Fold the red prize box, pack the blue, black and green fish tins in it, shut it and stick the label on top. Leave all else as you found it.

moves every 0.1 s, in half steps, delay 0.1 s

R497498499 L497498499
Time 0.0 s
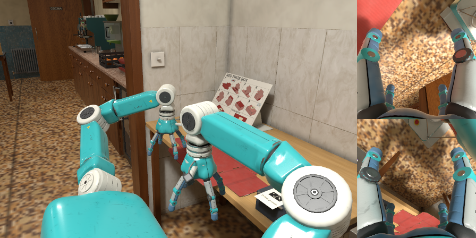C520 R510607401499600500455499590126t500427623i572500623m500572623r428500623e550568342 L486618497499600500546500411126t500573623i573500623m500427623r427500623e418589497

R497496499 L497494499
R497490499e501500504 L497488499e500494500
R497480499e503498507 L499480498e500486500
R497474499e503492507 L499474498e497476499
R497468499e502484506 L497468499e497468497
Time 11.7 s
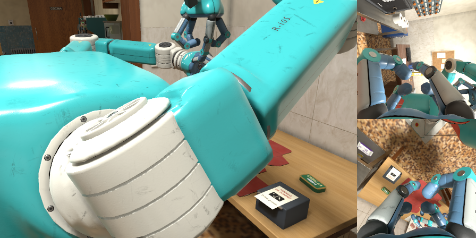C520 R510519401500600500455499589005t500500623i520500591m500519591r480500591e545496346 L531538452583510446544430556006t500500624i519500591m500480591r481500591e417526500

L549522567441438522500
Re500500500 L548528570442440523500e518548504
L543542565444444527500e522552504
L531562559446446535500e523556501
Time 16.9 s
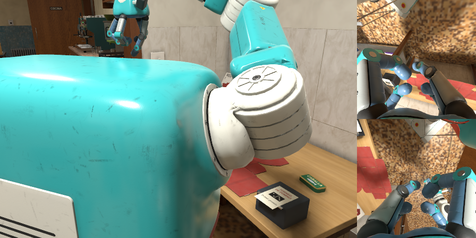C520 R467519426499600500405499530005t500500623i520500591m500519591r480500591e530496415 L428599459536593489412538528006t500500624i519500591m500480591r481500591e344570429

R498498499 B503533559
L500498500 B503536549
L502498501499500502500 B502538546
B502540541
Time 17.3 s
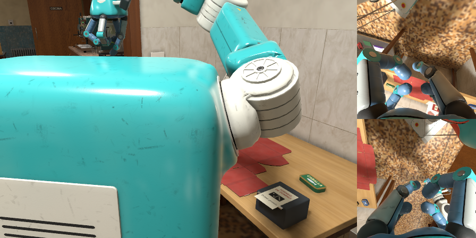C520 R452519428499600500400499507005t500500623i520500591m500519591r480500591e518496431 L406599451537593498407537505006t500500624i519500591m500480591r481500591e334570406

B502542529
B501543523
B500545515
R501496498 B499546511
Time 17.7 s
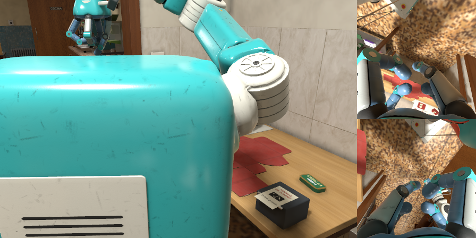C520 R446519429500600500400500497005t500500623i520500591m500519591r480500591e511496438 L398600447537593501407537496006t500500624i519500591m500480591r481500591e330570395

B498546510
L500496497 B498547505
B500547503
B506547501
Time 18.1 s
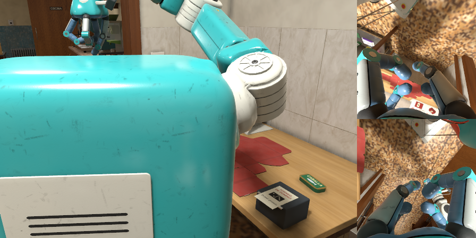C520 R444519429499600500400499493005t500500623i520500591m500519591r480500591e508496441 L395599445537593503407537492006t500500624i519500591m500480591r481500591e330570390

B515548488
L500500506 B523548481
B529547479
B536546479
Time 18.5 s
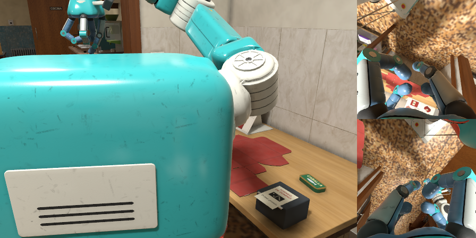C520 R442519437500600500400500491005t500500623i520500591m500519591r480500591e506496452 L393599453537593504408537491006t500500624i519500591m500480591r481500591e328570399

B543545478
R502498501 B549544477
B555543477
L502498501 B560542477
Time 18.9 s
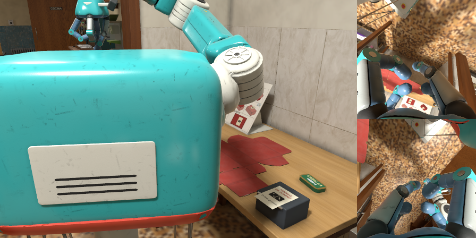C520 R440519460499600500400499491005t500500623i520500591m500519591r480500591e504496474 L390599476537593504408537491006t500500624i519500591m500480591r481500591e326570420

B564541477
B567540477
B569538476
B572537476
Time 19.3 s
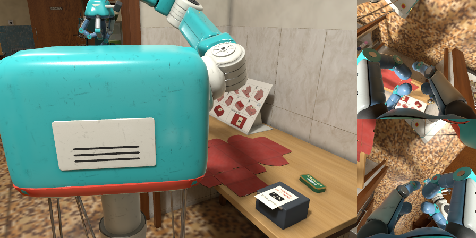C520 R437519485500600500400500491005t500500623i520500591m500519591r480500591e501496503 L388599501537593504408537491006t500500624i519500591m500480591r481500591e323570449

B571536476
B570535476
B568533476
B566532475
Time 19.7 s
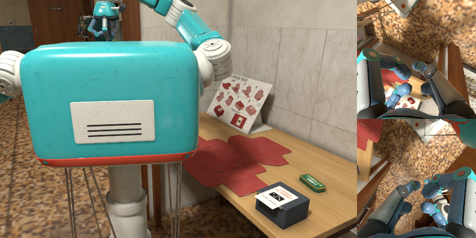C520 R434519517500600500400500491005t500500623i520500591m500519591r480500591e498496533 L385599532537593504408537491006t500500624i519500591m500480591r481500591e321570480

B564531475
B559530475
B554529475
L501496496 B549528475
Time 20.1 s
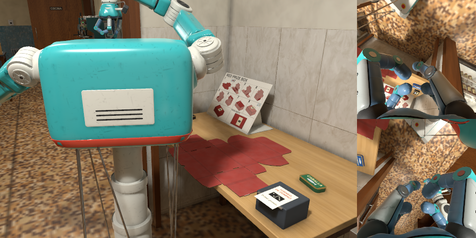C520 R432519544500600500400500491005t500500623i520500591m500519591r480500591e496496559 L383600559537593503408537491006t500500624i519500591m500480591r481500591e318570506

B542527475
B535527475
R501496493500500500500 B528526475
B521526475
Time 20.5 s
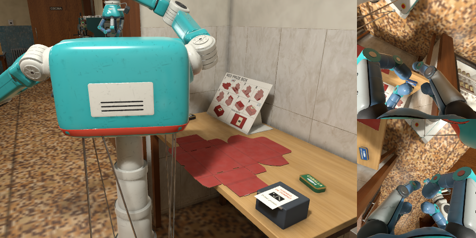C520 R430519561500600500400500491005t500500623i520500591m500519591r480500591e494496575 L381600577537593503408537491006t500500624i519500591m500480591r481500591e317570522

B512526474
hold
B499525474
B498524483
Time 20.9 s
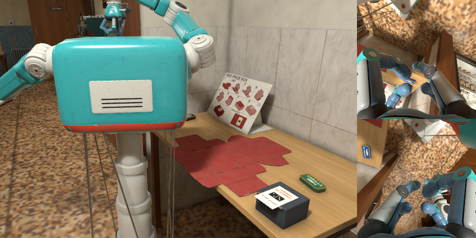C520 R432519567500600499400500495005t500500623i520500591m500519591r480500591e497496576 L384599584537593502407537495006t500500624i519500591m500480591r481500591e317570532

B497523479
B497523469
B496521466
L503498500 B496520458
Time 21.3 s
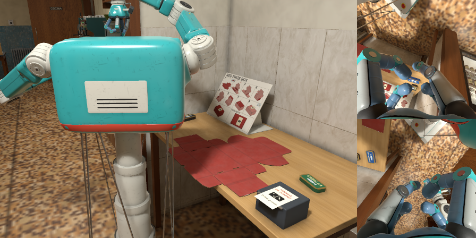C520 R436519567499600500400499502005t500500623i520500591m500519591r480500591e503496572 L390599588537593499407537501006t500500624i519500591m500480591r481500591e320570543

R501498498 B497519453
B497517447
L500498500500502500500 B497516436
B497513431
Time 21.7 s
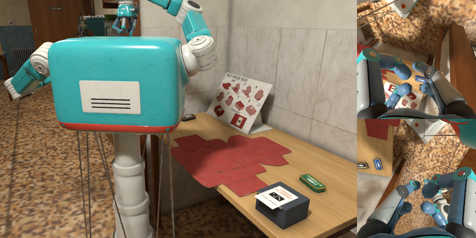C520 R448519567499600500402500520005t500500623i520500591m500519591r480500591e513496562 L405599597536593493409537518006t500500624i519500591m500480591r481500591e328570562

B498511428
R500498500 B498509426
R500498500 L500498500 B498507421
B499504419
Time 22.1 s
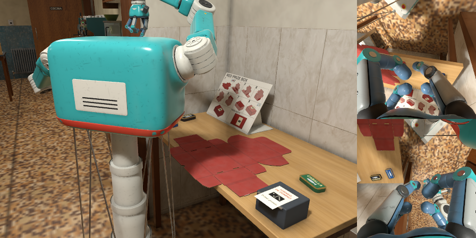C520 R460519566499600500408500539005t500500623i520500591m500519591r480500591e524496545 L424599603534593486414537536006t500500624i519500591m500480591r481500591e343570587

R502498498 L502496498 B500502418
B500499415
B501497417
B502495419
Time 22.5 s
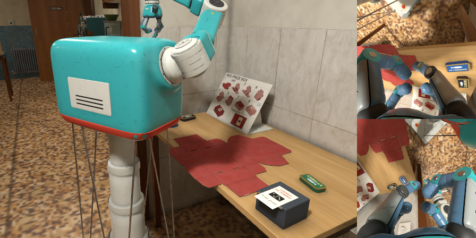C520 R476519560499600500421499562005t500500623i520500591m500519591r480500591e532497526 L451599605529593477427537557006t500500624i519500591m500480591r481500591e366570609

B502492421
B502490424
B502488429
B501485436
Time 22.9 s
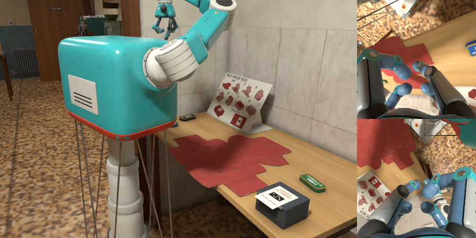C520 R489519553499600500438499578005t500500623i520500591m500519591r480500591e536497507 L476599603523593471442537573006t500500624i519500591m500480591r481500591e394570626

B500483446
B499481452
B499479458
B498477465
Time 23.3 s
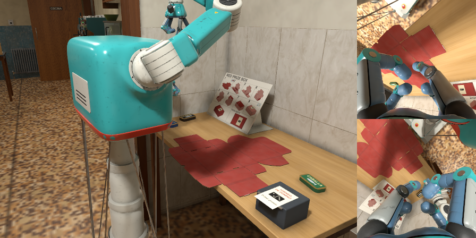C520 R497519548499600500449499586005t500500623i520500591m500519591r480500591e536497495 L490599599519593468453537580006t500500624i519500591m500480591r481500591e415570634

B497476472
L496498500 B496475475
R492496497 B497474479
hold
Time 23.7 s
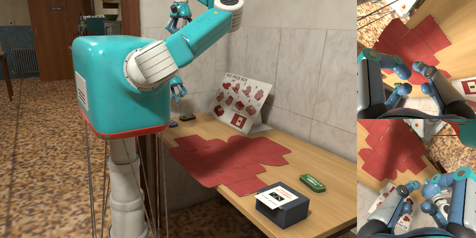C520 R500519545499600500456500590005t500500623i520500591m500519591r480500591e535496490 L497599596516593467459537583006t500500624i519500591m500480591r481500591e422570637

hold
L498498501
hold
hold
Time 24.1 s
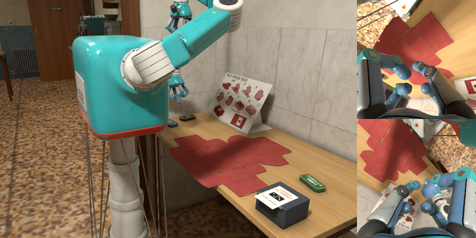C520 R500519545499600500456500590005t500500623i520500591m500519591r480500591e535496489 L497599596516593466459537583006t500500624i519500591m500480591r481500591e423570637

hold
hold
hold
hold
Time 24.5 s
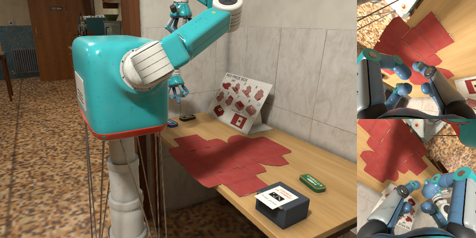C520 R500519544499600500457500590005t500500623i520500591m500519591r480500591e535496489 L498599596516593466460537584006t500500624i519500591m500480591r481500591e423570637

B500500500 E498500
E481501
E452503
E418505
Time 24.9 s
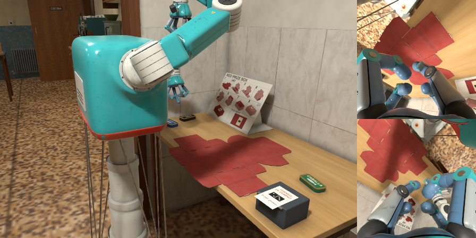C520 R500519544499600500457499590005t500500623i520500591m500519591r480500591e535496489 L498599595516593466460537584006t500500624i519500591m500480591r481500591e423570637

E395507
E390507
E405506
E438504
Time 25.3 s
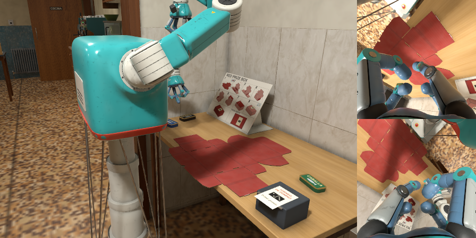C520 R500519544499600500457500590005t500500623i520500591m500519591r480500591e535496489 L498599595516593466460537584006t500500624i519500591m500480591r481500591e423570637

hold
hold
hold
hold
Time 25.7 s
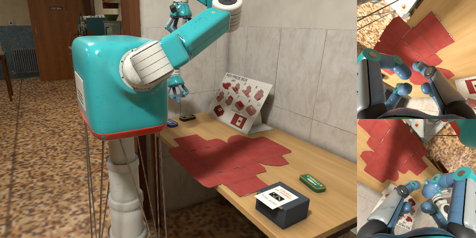C520 R500519544499600500457500590005t500500623i520500591m500519591r480500591e535496489 L498599595516593466460537584006t500500624i519500591m500480591r481500591e423570637

hold
hold
R531538482505500503500e537506456 L517508502
R565580463509500504500e567508408 L538518503498500499500
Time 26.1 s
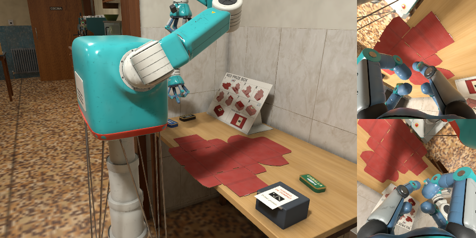C520 R504525542499600503457497590005t500500623i520500591m500519591r480500591e538497485 L500601596516593466460537584006t500500624i519500591m500480591r481500591e425571636

R585598450511500505500e574526394 L551522500496500498500
R582596451513500506500e567554404 L549522500
R575596456513500506500e559572411 L545524504498500499500
R575594456511500505500 L545524504496500498500
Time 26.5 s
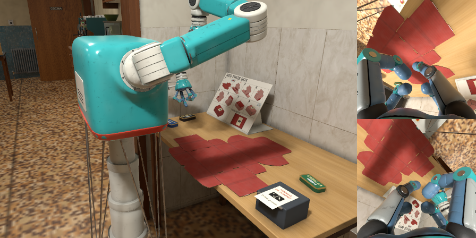C520 R520544533495599511457488590005t500500623i520500591m500519591r480500591e552507464 L510606596516592464460539583006t500500624i519500591m500480591r481500591e432574634

R578594454511500505500 L547522503
R578596454511500505500e529588409 L547522503499500497500
R576594455511500505500e518590413 L546522502499500497500
R577594456511500505500e507582412 L546522502497500496500e519506489
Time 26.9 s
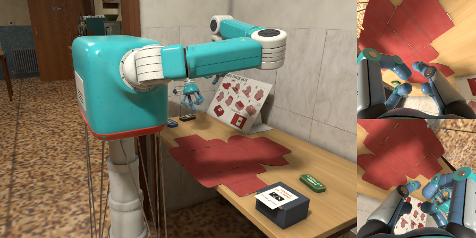C520 R539568522490598520458478588005t500500623i520500591m500519591r480500591e559525445 L521612597518591463461541582006t500500624i519500591m500480591r481500591e440576630

R577594456513500506500e498570412 L547522503e538506481
R577598456513502506500 L547524503498500499500
R578596454512502503500 L544526501496500498500
R577594456512500503500 L539530501496500498500
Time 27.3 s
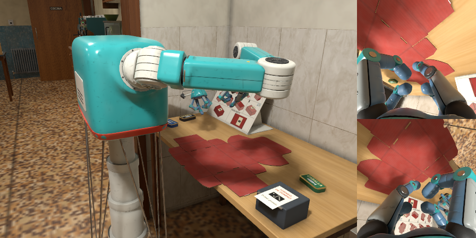C520 R554587514487595527459470586005t500500623i520500591m500519591r480500591e557539427 L530617598518590461461543582006t500500624i519500591m500480591r481500591e448577626

R577594456511500505500 L530534502495500497500
R579594456511500505500 L524538501495500496500
R579596456513500504500 L521544502494500495500
R576594459513500504500 L520544501493500496500
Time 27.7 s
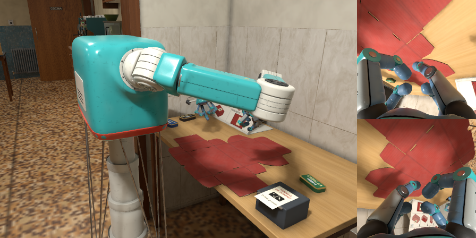C520 R573610503482592536461460583005t500500623i520500591m500519591r480500591e553551419 L537627598520588457463548580006t500500624i519500591m500480591r481500591e452579621

R566602470513502504500 L517546502493500496500
R554610489515502505500 L513548500493500496500
R539618508517500506500e486570547 L512550499493500496500
R527616518517500506500 L511546501494498495500
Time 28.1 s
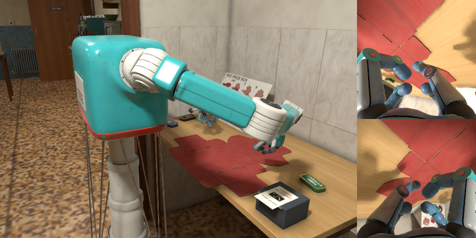C520 R583635502478586546463449578005t500500623i520500591m500519591r480500591e550565423 L540638598522585452464553577006t500500624i519500591m500480591r481500591e456582617

R514574513512500503500 L508528502495498496500
L500508500498500499500
R500498500 L498496499
hold
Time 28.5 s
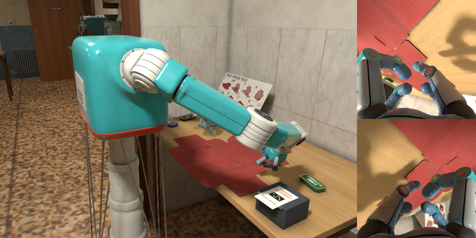C520 R584641503477584549464446576005t500500623i520500591m500519591r480500591e548571429 L541641598523584451465554576006t500500624i519500591m500480591r481500591e457583615

R498498499500500500500
hold
R499498497 L499500497
R501516498502500501500 L499516497498500499500
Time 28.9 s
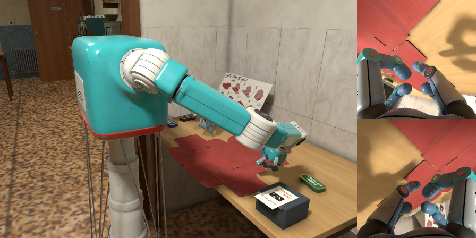C520 R584642503477584549464446576005t500500623i520500591m500519591r480500591e548571429 L541641598523584451464554576006t500500624i519500591m500480591r481500591e457583615

R503536499504498502500 L500536496495498497500
R503550499505498503500 L501552494495498497500
R502550501 L501554494496498498500
R500532500 L500532496
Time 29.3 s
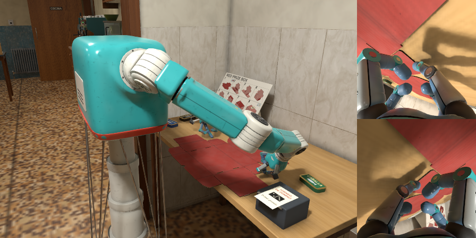C520 R585651503475582552464443574004t500502622i520500591m500519591r480500591e546576436 L541651597525582448465557574003t500497622i519500591m500480591r481500591e460585610

R498512499
L496506498t500505503
Lt500506504
R496502503 L497504496t500507504
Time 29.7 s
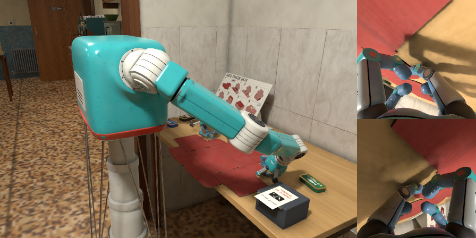C520 R585653502475582552464443574000t500506620i520500591m500519591r480500591e545577437 L541652598525582448465558574000t500493619i519500591m500480591r481500591e460585609

R492496512t500493504 L503494486t500508505
R487490522t500492505 L507486477t500512506
R487492522t500491505 L510486476t500510506
R487496522t500491505 L509494478t500509504
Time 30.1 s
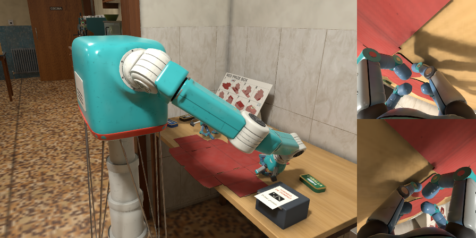C520 R584651504476582551464443574004t500501623i520500591m500519591r480500591e546576436 L542650595525582449464557574007t500501623i519500591m500480591r481500591e460585609

R488500521 L508500479
Lt500503502
R489506519t500496502 Lt500504502
Lt500501501
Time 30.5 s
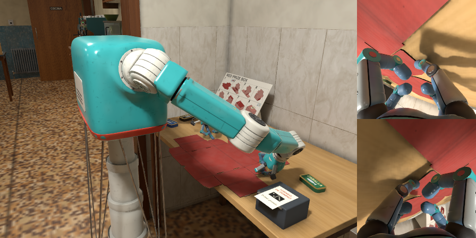C520 R584650505476583551464444575007t500498624i520500591m500519591r480500591e546576436 L542649595525582449464557574010t500504625i519500591m500480591r481500591e460585609

R489504517t500497501 L506504483t500502502
R490496515 L503496486
R491486513t500499501 L502484487t500501501
R491474513t500499501 L503474486t500498500
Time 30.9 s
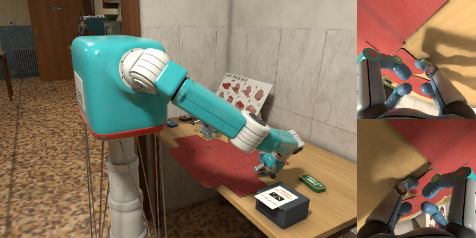C520 R583649505476583551464444574012t500494626i520500591m500519591r480500591e546575435 L543647594525582449464557574014t500508627i519500591m500480591r481500591e460585610

R488462516t500503499 L505462485
R486454520t500506498e511478487 L509454478t500495498
R482454527t500509497e512478493 L512454470t500491496
R480456537t500510496 L515458461t500488495
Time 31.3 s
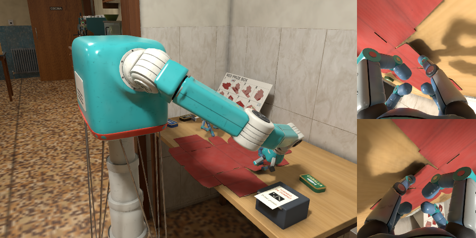C520 R582640508477583550464444575019t500486630i520500591m500519591r480500591e548571432 L544639592525583450464556574021t500515630i519500591m500480591r481500591e459584612

R473464545 L518464453t500485494
R471474550t500514494 L521474448496502498500t500482492
R470488552t500515493 L522488446t500484492
R478504536t500510494 L513502469t500492494
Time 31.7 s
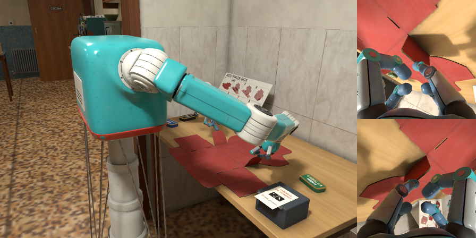C520 R578635516476582551464443574000t500506619i520500591m500519591r480500591e549569433 L548634583525582449464557574000t500494620i519500591m500480591r481500591e462583610

R490500511 L503496490t500496497
R498484490t500501499 L492482507t500498498
R502474487500500500500 L486472524t500505503
R481490533493500496500t500494504 L476494548t500508505
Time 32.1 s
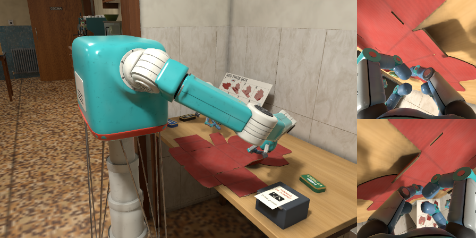C520 R578633515476582551464443574000t500508618i520500591m500519591r480500591e550568432 L547631585525582448465557574000t500492618i519500591m500480591r481500591e461583612

R456520585484500492500t500492505 L467526562
R449556600484500492500 L469554558t500504503
R459576583489500495500 L477564547
R478572540 L490562520504500502500
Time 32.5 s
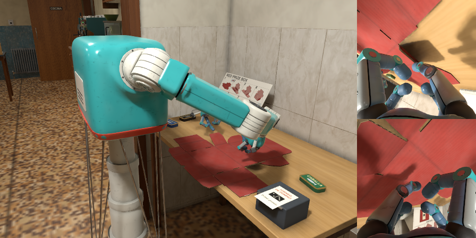C520 R570643533479588543462452579005t500501623i520500591m500519591r480500591e548572450 L541641597525582448464557574006t500500623i519500591m500480591r481500591e457584614

R491554513 L497554501507500504500
R498530499 L500532496
R500508500 L499510497503500499500
Rt500497502e504494502
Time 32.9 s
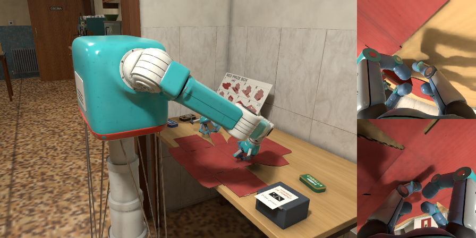C520 R569651535479588543461453579002t500503621i520500591m500519591r480500591e544576455 L541649598524584451464555576006t500500623i519500591m500480591r481500591e459585611

hold
Rt500495503
L502496496
Rt500494504 L511496478
